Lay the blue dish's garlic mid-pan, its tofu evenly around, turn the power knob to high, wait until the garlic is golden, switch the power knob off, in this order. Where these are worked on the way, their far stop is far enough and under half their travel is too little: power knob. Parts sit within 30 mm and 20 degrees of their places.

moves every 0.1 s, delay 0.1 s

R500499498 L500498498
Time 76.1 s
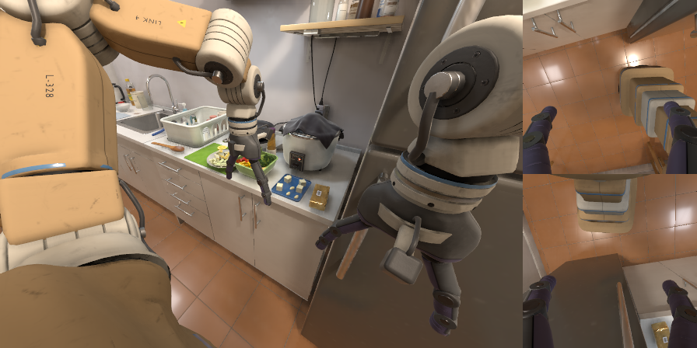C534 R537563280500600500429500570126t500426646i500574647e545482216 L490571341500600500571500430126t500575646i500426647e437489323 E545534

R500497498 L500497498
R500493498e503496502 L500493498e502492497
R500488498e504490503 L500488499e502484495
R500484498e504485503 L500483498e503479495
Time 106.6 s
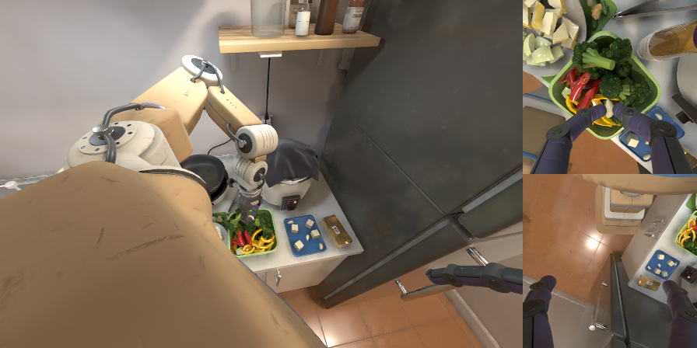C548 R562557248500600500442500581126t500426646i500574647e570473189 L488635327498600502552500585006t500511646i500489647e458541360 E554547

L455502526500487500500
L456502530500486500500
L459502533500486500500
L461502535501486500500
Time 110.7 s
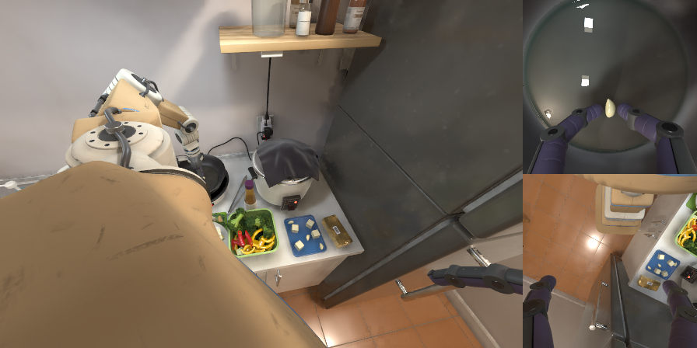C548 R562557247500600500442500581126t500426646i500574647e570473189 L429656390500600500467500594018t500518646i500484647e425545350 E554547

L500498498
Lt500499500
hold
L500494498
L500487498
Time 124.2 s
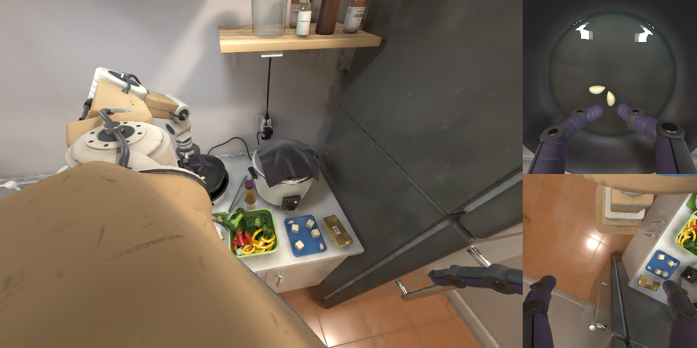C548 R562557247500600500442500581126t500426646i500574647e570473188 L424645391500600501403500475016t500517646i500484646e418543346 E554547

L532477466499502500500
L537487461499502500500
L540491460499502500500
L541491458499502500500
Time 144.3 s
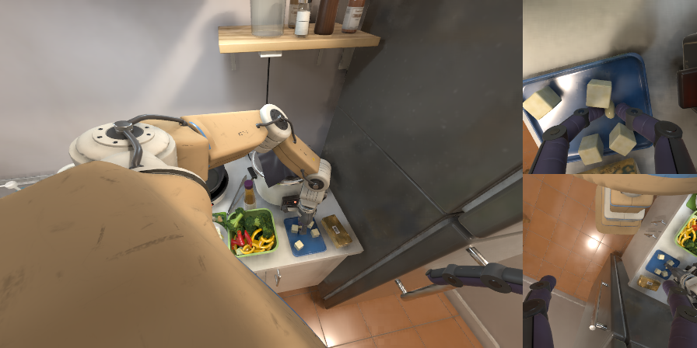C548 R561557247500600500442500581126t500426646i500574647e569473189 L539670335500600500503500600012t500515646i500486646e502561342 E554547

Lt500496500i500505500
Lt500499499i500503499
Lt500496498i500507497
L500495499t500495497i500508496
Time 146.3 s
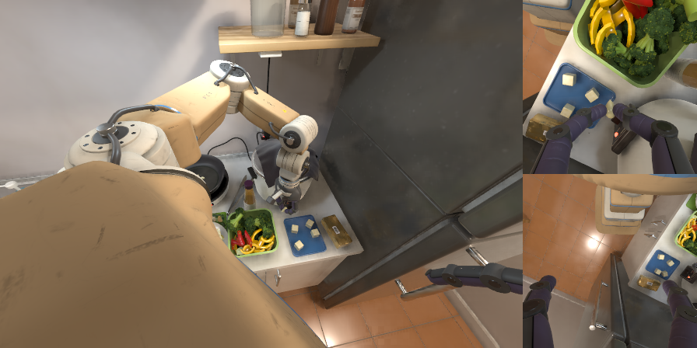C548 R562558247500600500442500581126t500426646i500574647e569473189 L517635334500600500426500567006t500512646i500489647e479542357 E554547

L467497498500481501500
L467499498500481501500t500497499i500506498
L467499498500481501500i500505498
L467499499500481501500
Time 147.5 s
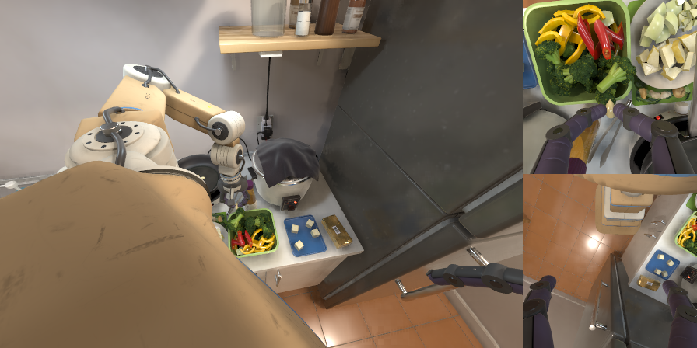C548 R562557247500600500442500581126t500426646i500574647e570473189 L475635338500600500401500486007t500512646i500489647e433543354 E554547

L470501512501480501500
L471501513501481501500
L471501515500481500500
L473500516500481500500e474500479
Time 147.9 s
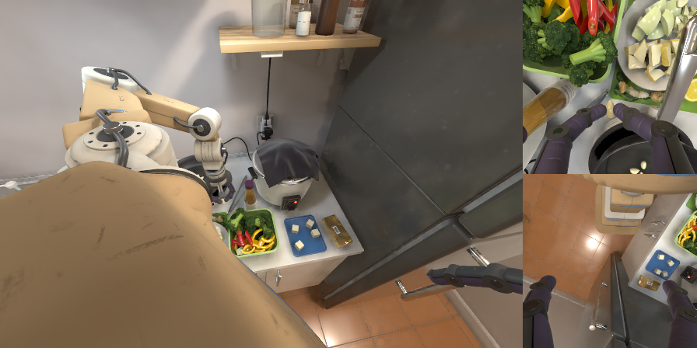C548 R562557247500600500442500581126t500426646i500574647e570473189 L462636344500600500410500457007t500512646i500489647e418541346 E554547

L474501517501481500500
L474502519501480500500
L475501520501481500500
L476501521501481500500
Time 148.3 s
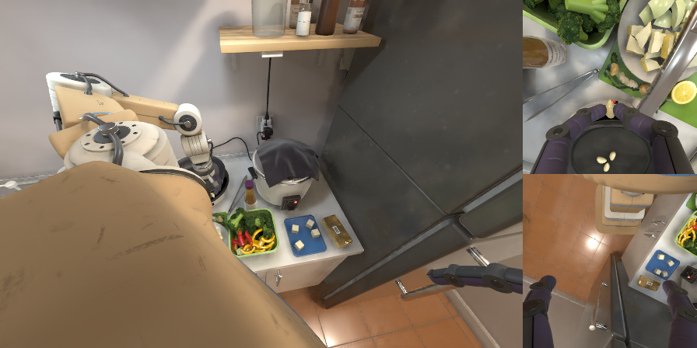C548 R562557247500600500442500581126t500426646i500574647e570473189 L451638353500600500426500433007t500512646i500489647e408541338 E554547

L477502521500481501500
L478502522500481501500
L478501523501481500500e498503497
L478501523501481500500e498504497
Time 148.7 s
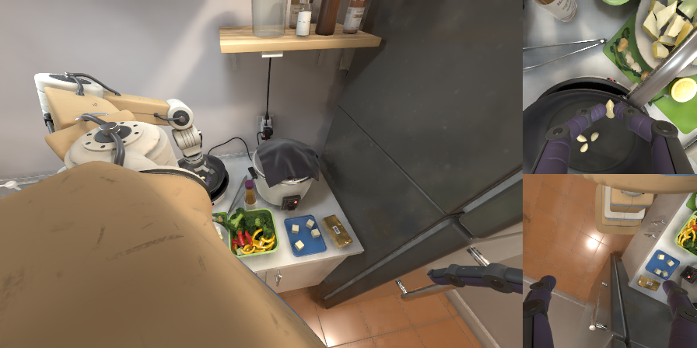C548 R562557248500600500442500581126t500426646i500574647e570473189 L441639363500600499448499415007t500512646i500489647e406540335 E554547

L478502522501481500500
L478502523501481501500
L478501524501480501500
L478501523501481500500
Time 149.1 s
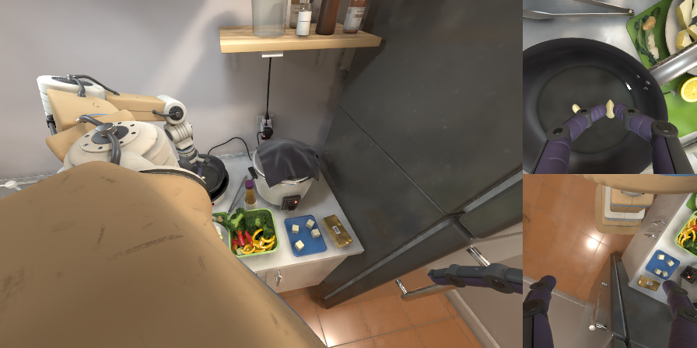C548 R562557247500600500442500581126t500426646i500574647e570473189 L431640374500600500475500403007t500512646i500489647e406541335 E554547

L478503522501481500500
L479508521500481501500
L482512518500481501500
L487516513501481501500
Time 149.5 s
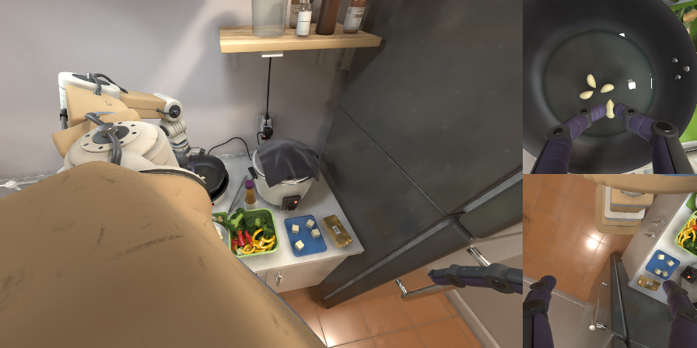C548 R562557247500600500442500581126t500426646i500574647e571473189 L422644384500600499504499400007t500512646i500489647e411542340 E554547

L493519506502482500500t500496498i500506498
L497520501501487500500t500495498i500507497
L499519499501493500500t500494498i500508497
L500514498501497500500i500509497
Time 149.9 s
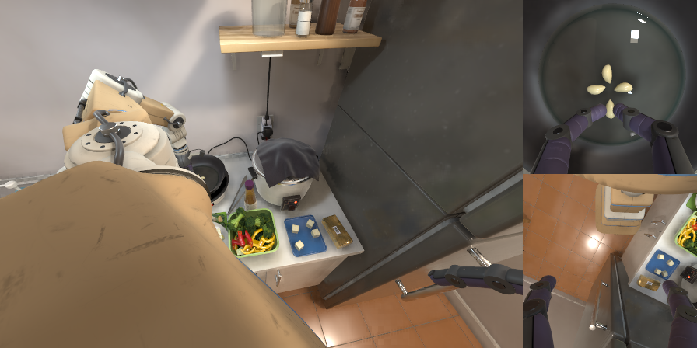C548 R562557247500600500442500581126t500426646i500574647e570473188 L419653387500600499527499404006t500512646i500489647e417544345 E554547

L500507497
L500502498t500495498i500507497
Lt500496498i500506498
L500500498500500500500i500507497
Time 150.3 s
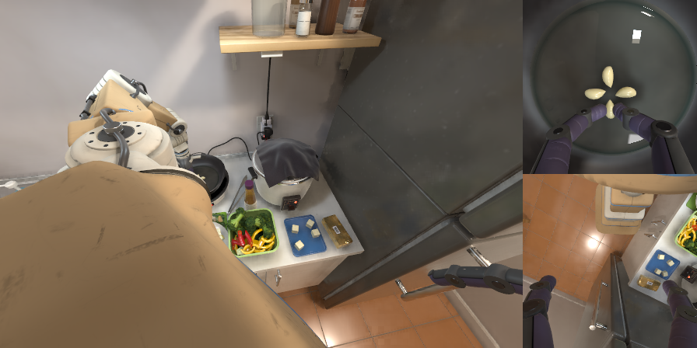C548 R562557247500600500442500581126t500426646i500574647e570473189 L419656387500600500528500404006t500511646i500489647e420544347 E554547

Lt500495498i500508497
hold
L500499498t500496498i500506498
Lt500499499i500502499
L500498498t500501500i500499500
Lt500503500i500496500
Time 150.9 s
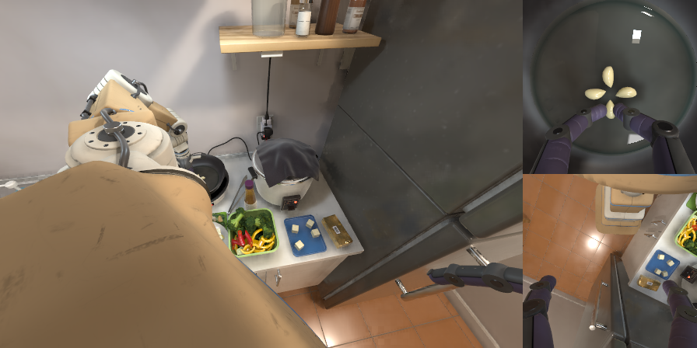C548 R562557248500600500442500581126t500426646i500574647e570473189 L419656387500600500529500404006t500512645i500489646e421545348 E554547

Lt500504500i500496500
L500497498
hold
Li500498500
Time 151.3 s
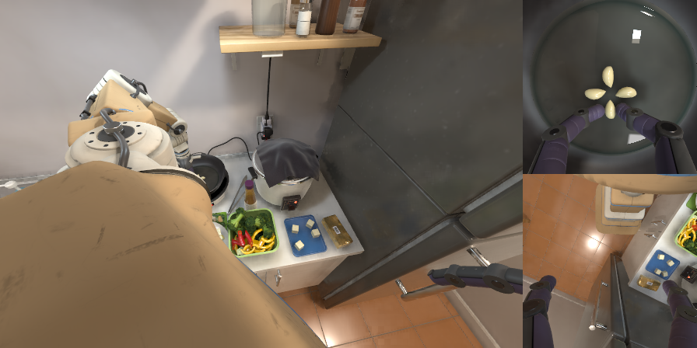C548 R562557247500600500442500581126t500426646i500574647e570473189 L419656387500600500528500404014t500516645i500485646e420544347 E554547

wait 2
L500498498
L500494498
L500487498
L501478497500502500500
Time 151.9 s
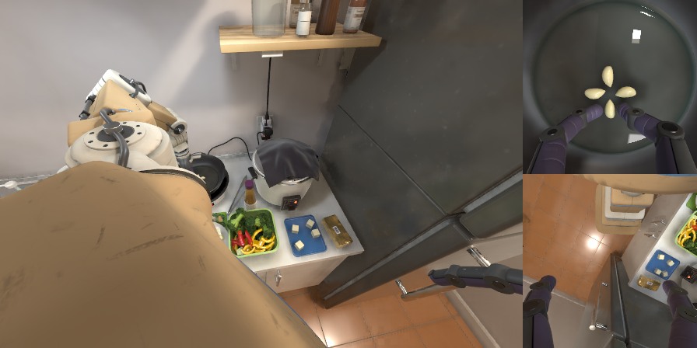C548 R562557247500600500442500581126t500426646i500574647e570473188 L419655387500600500528500404016t500516646i500484646e420544347 E554547

L501471496500506500500e485493490
L508470488500511500500e483490488
L517472476499516500500
L526478467499519500500
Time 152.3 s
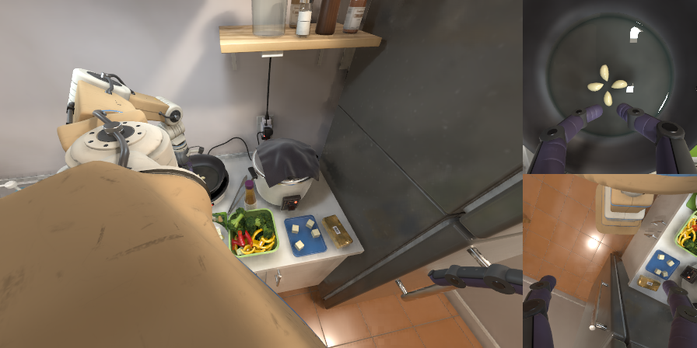C548 R562557247500600500442500581126t500426646i500574647e571473188 L421645385500600500520500402016t500516646i500484646e412541341 E554547

L531486461500520500500
L533492458500520500500
L533493457499520500500
L534493457498520499500e498501498
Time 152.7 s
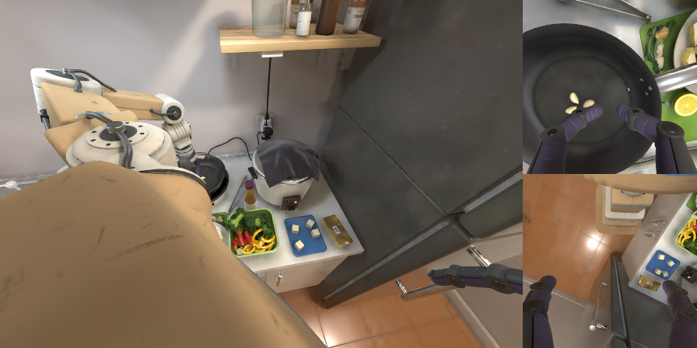C548 R562557247500600500442500581126t500426646i500574647e570473189 L433639370499600501491501400016t500516646i500484646e405538334 E554547

L534494458499519499500e502503502
L536494459499519500500e507504509
L539494461499519500500e515503519
L542494465499520499500
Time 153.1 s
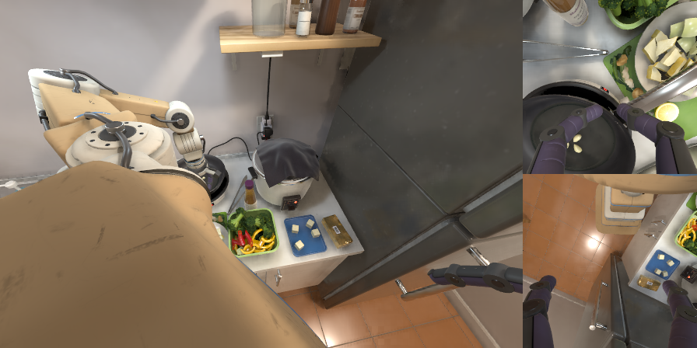C548 R562557248500600500442500581126t500426646i500574647e570473189 L448636353499600501462500407016t500516646i500484646e406539335 E554547

L543495469499519500500
L546495472499519500500
L548496475499519500500
L549496480499519499500
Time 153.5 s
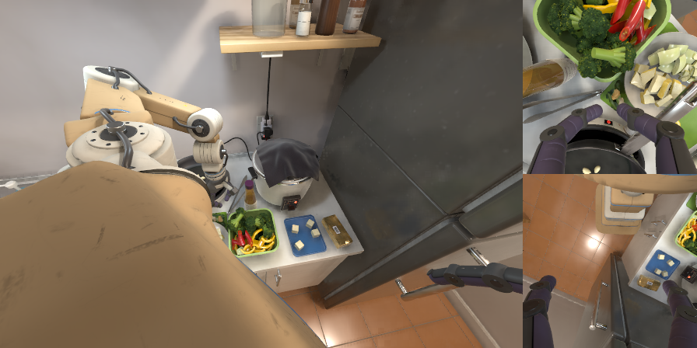C548 R562557248500600500442500581126t500426646i500574647e570473189 L467635339499600500437500422016t500516646i500484646e421541348 E554547

L551496484499520499500e563502523
L552497489500520500500
L552498493500519500500
L552498494499519500500e557492504
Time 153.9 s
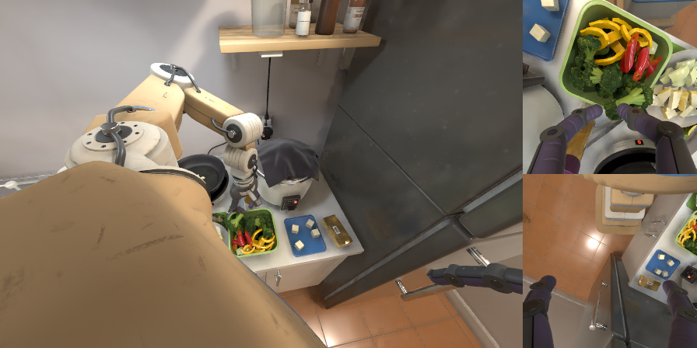C548 R562557247500600500442500581126t500426646i500574647e570473189 L489634333500600500417500444016t500516646i500484646e449543359 E554547

L552498497500519499500e554489499
L552500499501519499500
L552503498500520499500
L549511498500520499500
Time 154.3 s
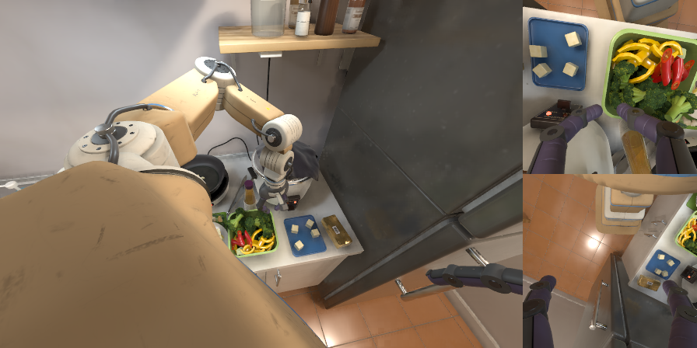C548 R562558247500600500442500581126t500426646i500574647e569473189 L511634332499600500405500470016t500516646i500484646e473541358 E554547

L543523498500519499500
L532530498500519499500
L519532499501519499500
L508529499501517499500
